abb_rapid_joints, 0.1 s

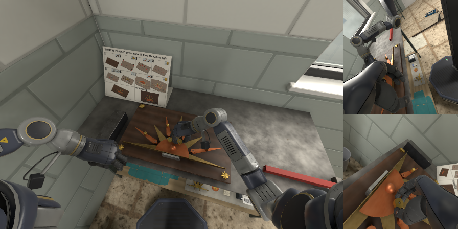R joints 39 25 -62 92 54 -80 -54, 418 -39 57, 0 3 -100, 15 99 3, 16, tips 13 31 124, 24 62 126, 6 62 125, -10 43 56, -22 42 50. L joints 88 103 -114 127 -50 46 100, 260 204 186, -1 -4 -100, 0 100 -4, 32, tips 15 -23 124, 24 -70 126, 6 -71 125, -10 -40 66, -22 -39 60. Torso joints 630. Base. Head 0 53. Camera 108 1 683, 60 0 -80, 0 -100 0
T_ROB_R: MoveAbsJ [38.9,24.7,-62.4,92.4,53.8,-80.0,-53.5], vmax, fine, tool0;
T_ROB_R: g_MoveTo 15.9;
T_ROB_R: Set_thumb [12.8,31.1,123.8];
T_ROB_R: Set_index [24.0,62.4,125.6];
T_ROB_R: Set_middle [6.2,61.7,125.4];
T_ROB_R: Set_ring [-10.0,43.1,55.6];
T_ROB_R: Set_little [-21.9,41.8,50.4];
T_ROB_L: MoveAbsJ [87.8,103.0,-114.5,126.7,-49.6,46.5,100.0], vmax, fine, tool0;
T_ROB_L: g_MoveTo 32.0;
T_ROB_L: Set_thumb [15.2,-23.3,124.2];
T_ROB_L: Set_index [24.1,-70.2,125.7];
T_ROB_L: Set_middle [6.0,-70.5,125.0];
T_ROB_L: Set_ring [-9.7,-40.1,65.9];
T_ROB_L: Set_little [-21.5,-39.3,59.7];
Set_torso [629.6];
Set_base [0.0,0.0,0.0];
Set_head [0.0,52.7];

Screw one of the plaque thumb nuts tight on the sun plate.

T_ROB_R: MoveAbsJ [44.6,8.4,-63.3,103.7,28.0,-73.7,-31.1], vmax, fine, tool0;
T_ROB_R: g_MoveTo 1.2;
T_ROB_R: Set_thumb [19.4,49.7,118.0];
T_ROB_R: Set_index [21.7,49.8,121.4];
T_ROB_R: Set_middle [6.1,52.7,121.7];
T_ROB_R: Set_ring [-10.1,43.4,55.5];
T_ROB_R: Set_little [-21.2,41.0,51.1];
T_ROB_L: MoveAbsJ [87.7,103.0,-114.4,126.7,-49.6,46.5,100.1], vmax, fine, tool0;
T_ROB_L: g_MoveTo 32.2;
T_ROB_L: Set_thumb [15.8,-22.9,124.2];
T_ROB_L: Set_index [23.9,-70.8,125.7];
T_ROB_L: Set_middle [6.0,-70.8,125.1];
T_ROB_L: Set_ring [-9.7,-40.1,65.5];
T_ROB_L: Set_little [-21.4,-39.3,59.7];
